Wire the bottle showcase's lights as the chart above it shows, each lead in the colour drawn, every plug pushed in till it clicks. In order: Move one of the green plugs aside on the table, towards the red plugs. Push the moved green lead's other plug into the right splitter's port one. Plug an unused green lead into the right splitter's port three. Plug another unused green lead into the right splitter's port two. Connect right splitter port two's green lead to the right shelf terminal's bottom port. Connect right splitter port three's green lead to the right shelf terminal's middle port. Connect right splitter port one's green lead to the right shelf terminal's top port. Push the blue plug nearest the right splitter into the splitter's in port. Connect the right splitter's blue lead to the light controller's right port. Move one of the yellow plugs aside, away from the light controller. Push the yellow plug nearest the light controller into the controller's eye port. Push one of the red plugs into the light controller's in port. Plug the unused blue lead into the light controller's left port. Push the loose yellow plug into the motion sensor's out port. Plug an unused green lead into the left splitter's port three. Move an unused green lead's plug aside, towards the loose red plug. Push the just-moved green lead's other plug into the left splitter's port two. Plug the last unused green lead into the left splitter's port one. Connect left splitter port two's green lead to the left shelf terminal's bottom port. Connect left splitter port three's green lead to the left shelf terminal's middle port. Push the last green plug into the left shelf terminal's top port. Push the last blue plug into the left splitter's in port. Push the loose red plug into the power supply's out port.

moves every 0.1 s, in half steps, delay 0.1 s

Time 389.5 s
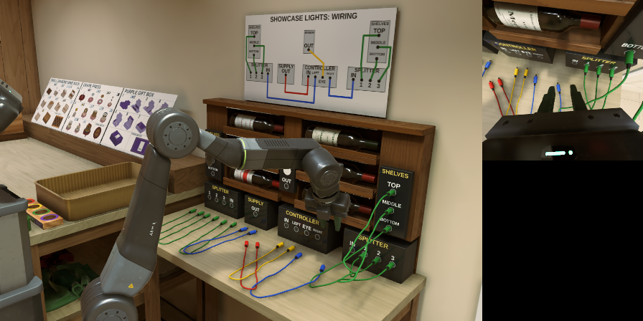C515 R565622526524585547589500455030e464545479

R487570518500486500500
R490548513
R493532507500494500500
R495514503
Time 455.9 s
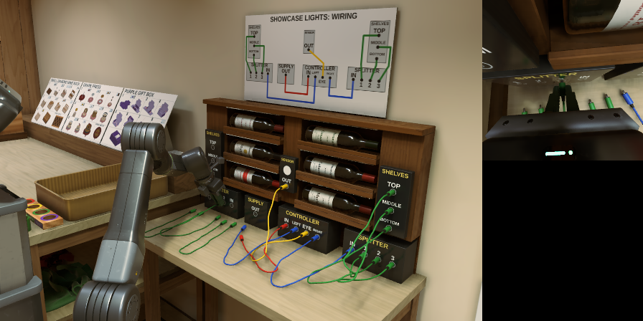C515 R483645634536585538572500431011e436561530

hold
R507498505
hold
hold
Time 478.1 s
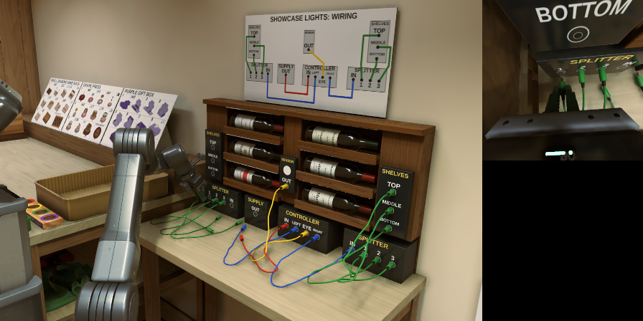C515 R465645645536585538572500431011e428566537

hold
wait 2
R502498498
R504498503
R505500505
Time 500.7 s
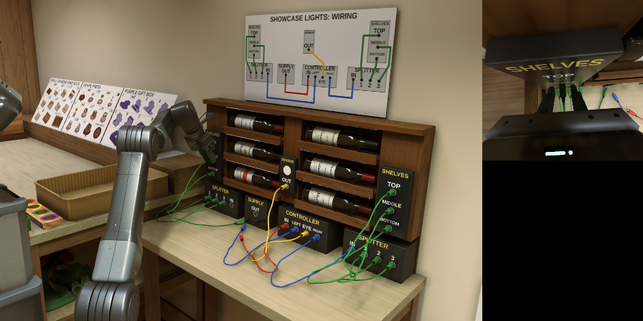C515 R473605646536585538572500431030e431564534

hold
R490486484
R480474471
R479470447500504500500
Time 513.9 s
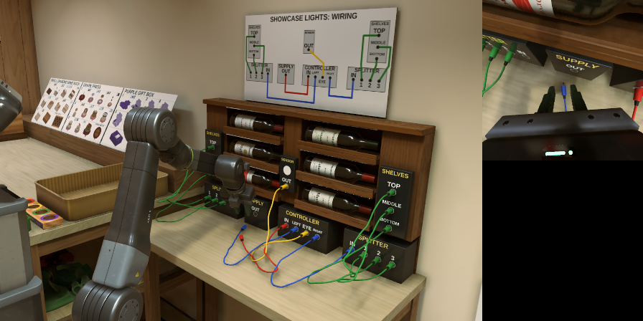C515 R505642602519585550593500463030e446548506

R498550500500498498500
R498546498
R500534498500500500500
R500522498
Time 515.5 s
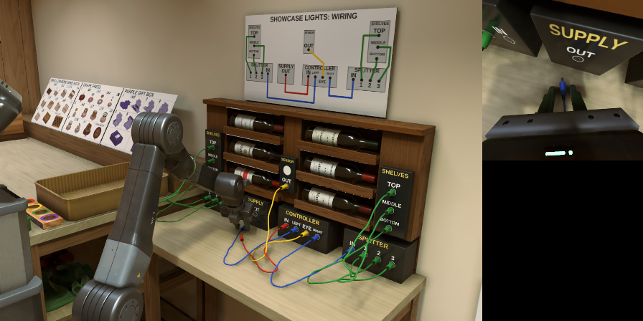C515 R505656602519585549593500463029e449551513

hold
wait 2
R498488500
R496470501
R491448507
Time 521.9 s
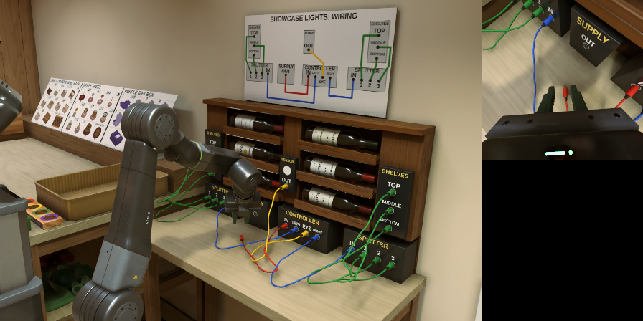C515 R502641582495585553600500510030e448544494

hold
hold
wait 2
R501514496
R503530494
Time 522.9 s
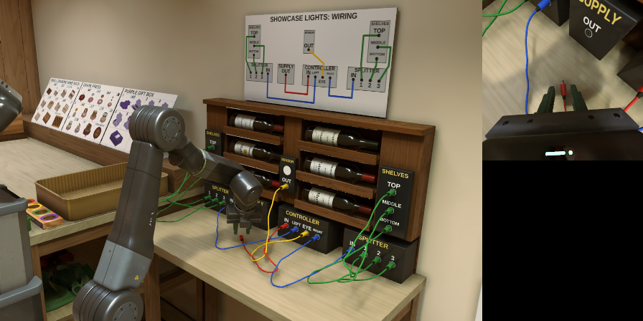C515 R503651581494585553599500511030e452545497

R498522498
R498514498
hold
hold
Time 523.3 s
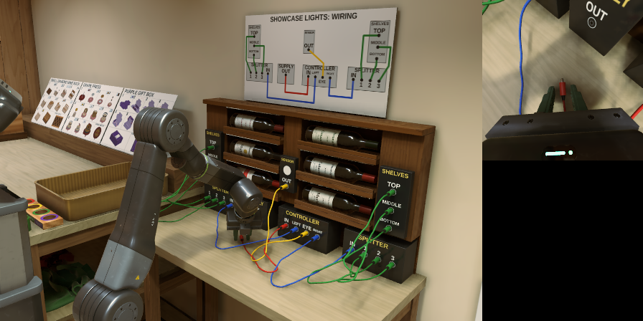C515 R503656581494585553599500511030e454547500

hold
R498498498500502500470
hold
hold
hold
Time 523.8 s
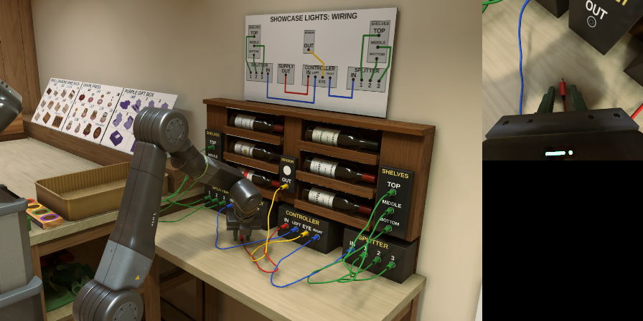C515 R503656581495585553600500510030e453547500

hold
hold
hold
hold
R500490500
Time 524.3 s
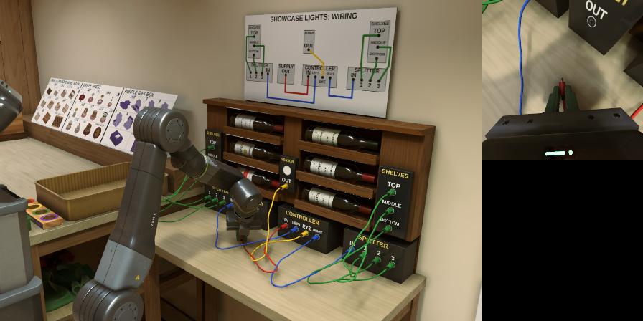C515 R503656581495585553600500510011e453547500

R499474504
R499454508
R501434510500502500500
R503428519500512500500
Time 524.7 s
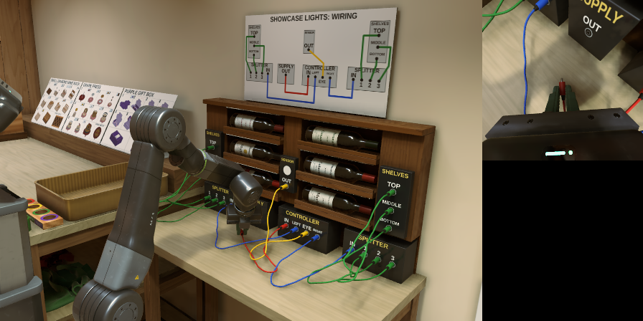C515 R503649582495585553600500510011e452546498

R506436531500530500500
R507456537500544500500
R507476537500550498500
R507492535500552498500
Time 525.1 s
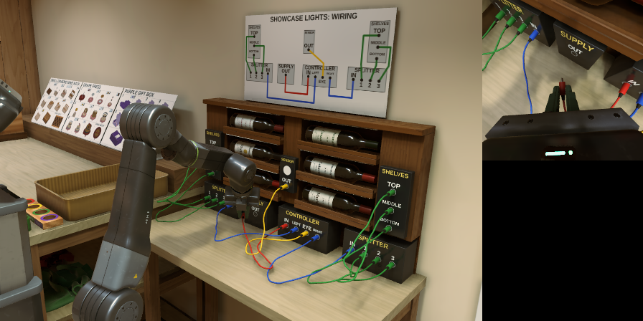C515 R505637589507585552599500486011e447544496

R507498533500552500500
R507500533500552500500
R507500535502552498500
R507510533502546498500
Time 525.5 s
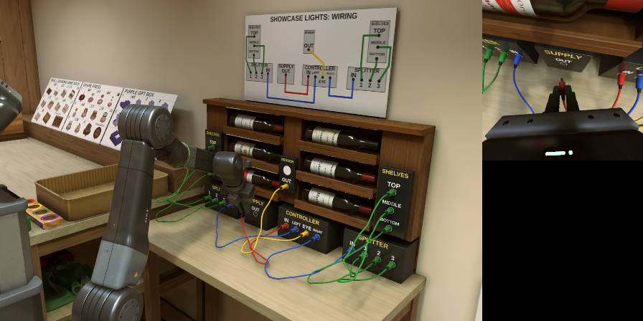C515 R507637596527585545586500450011e444545501

R510526528502536500500
R511532520502524500500
R509528511
R505518505
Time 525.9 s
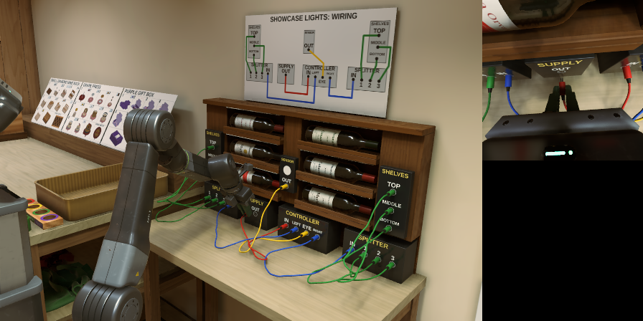C515 R509643602537585538572500431011e445549510

R502510498
R500504498
hold
hold
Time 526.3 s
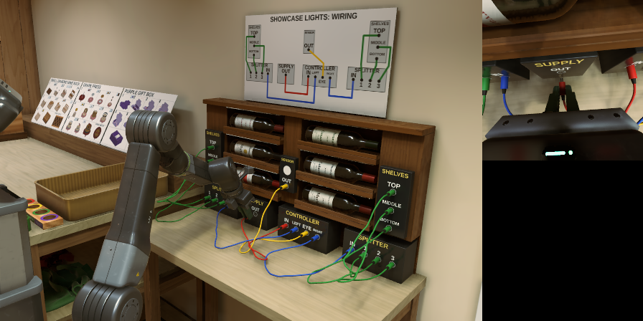C515 R509645603537585538572500431011e445550512

hold
R500498498500502500500
hold
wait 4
R502498502
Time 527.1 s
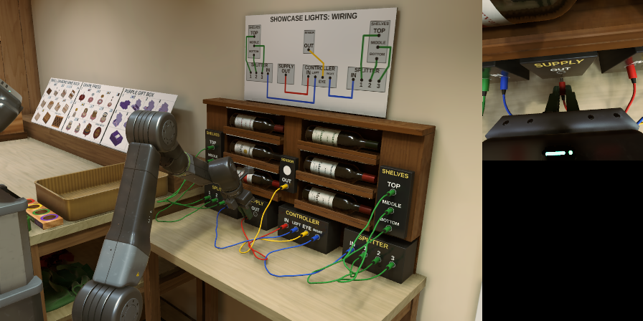C515 R509645603537585538572500430011e446550512

R505498505
R507498505
R507496505
R507496507
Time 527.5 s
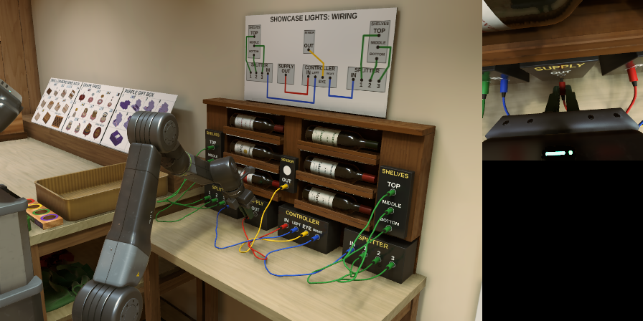C515 R511645604537585538572500431011e446551513

R507498507
R507500505
R507500505
R509498507
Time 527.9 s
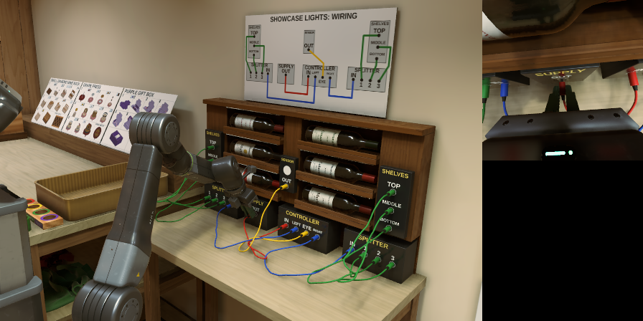C515 R512645605537585538572500431011e447552514

R511498510
R510498512
R512498512
hold
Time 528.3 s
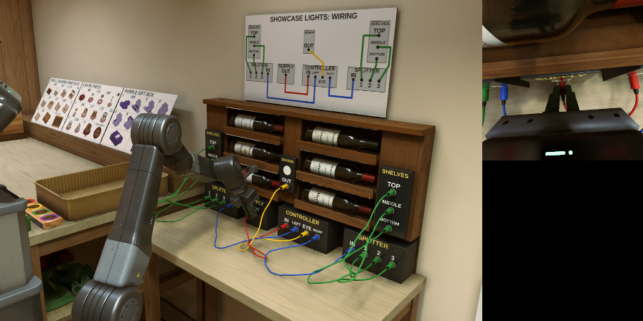C515 R513645607536585537572500430011e448553516

hold
R505498505503500496519
R504498503
R502498502
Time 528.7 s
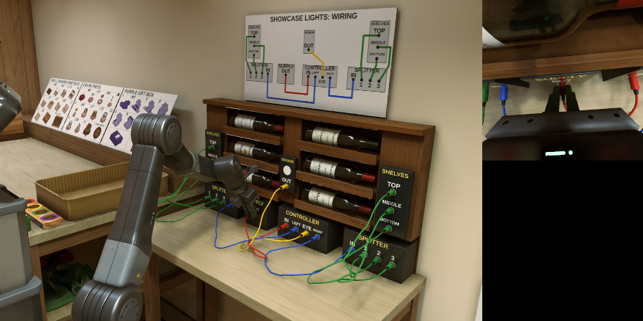C515 R513645607536586537572500431011e448553516

hold
hold
hold
hold
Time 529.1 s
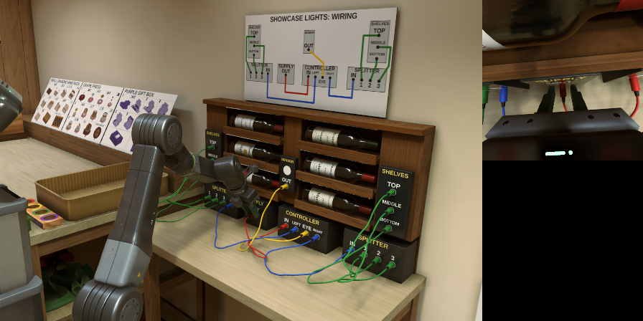C515 R514645607537585538572500430030e448553516

hold
R495480493502500500520
R488462486
R479442475502500498500
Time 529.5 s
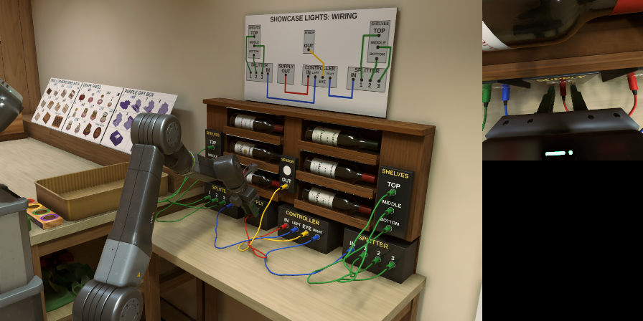C515 R513642606537585538572500430030e447552515

R471434466503500496500
R456430453505500495500
R445432444509500493500
R442432437509500491500
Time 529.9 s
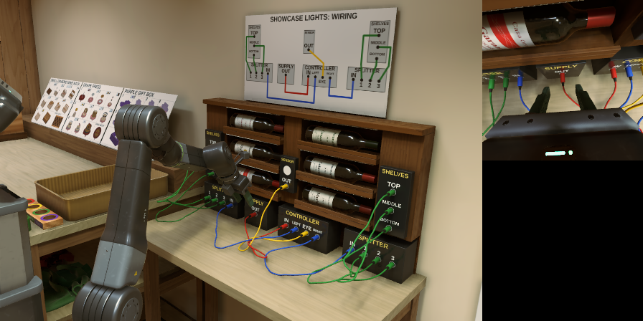C515 R505629598540582541572500431050e441546503

R442434437509500491500
R442436437509500491500
R442436437509500491500
R442434437509500491500
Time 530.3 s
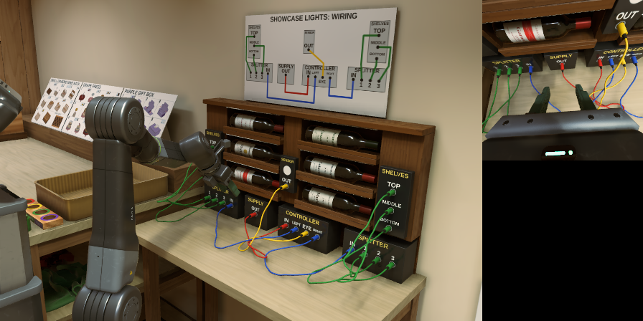C515 R494616587544577546572500431050e432539482

R442434439509500491500
R442434439509498491500
R446438440509498491500
R453446449509500491500
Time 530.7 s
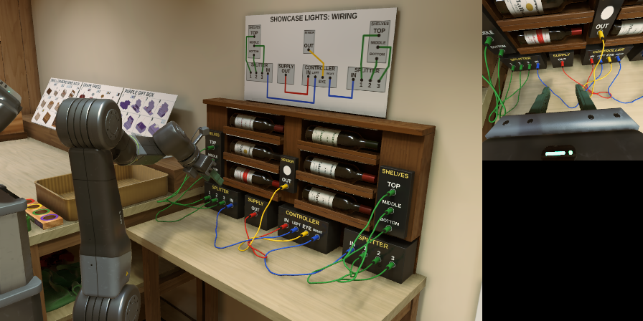C515 R480600572550569553572500431050e426537459

R463458460507500493500
R475472474
R486484486
R495492495500500500500
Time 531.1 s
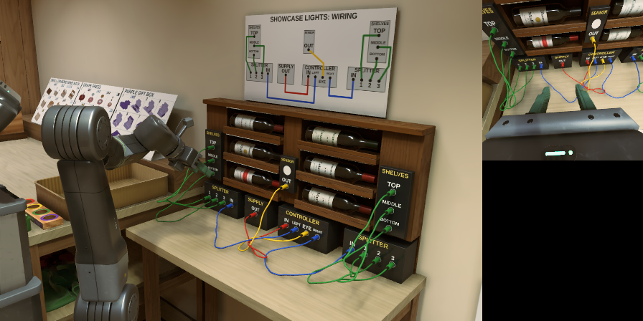C515 R473592564553565555572500431050e426538444

hold
R500500500
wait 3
R500502500
R502502502
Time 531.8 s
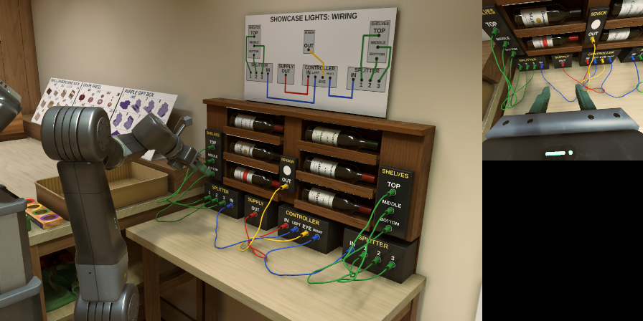C515 R472592564553564555572500431050e426539443

hold
hold
hold
hold
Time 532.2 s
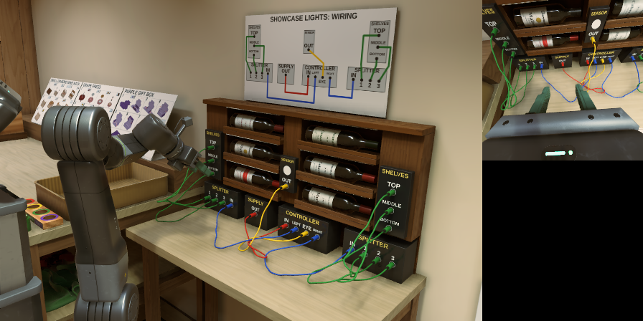C515 R472592564553564555572500431050e426539443

hold
hold
hold
hold
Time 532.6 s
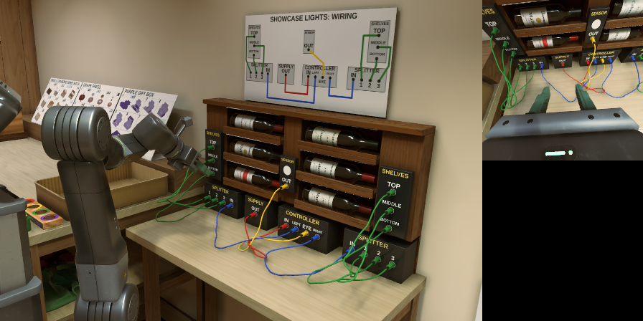C515 R472592564553564555572500431050e426539443

hold
hold
hold
hold
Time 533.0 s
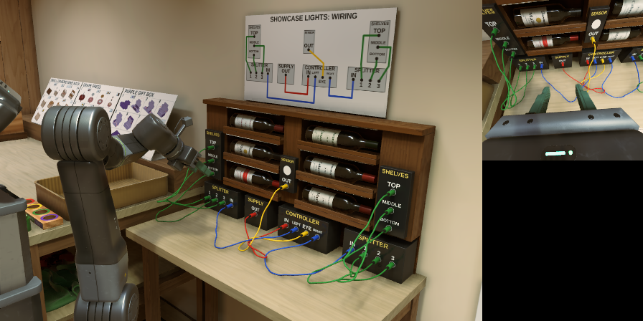C515 R472592564553564555572500431050e426539443

done
